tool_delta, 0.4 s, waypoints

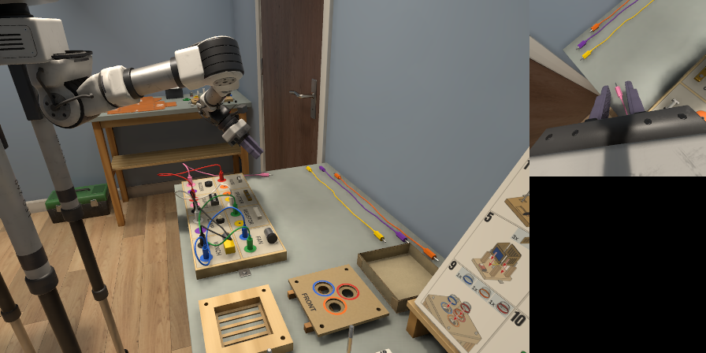R -34 397 1031, 69 70 -20, -28 -1 -96, 27. Base. Camera 1285, -1 43 90, 100 3 0

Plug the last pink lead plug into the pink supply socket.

R463494543499513502500
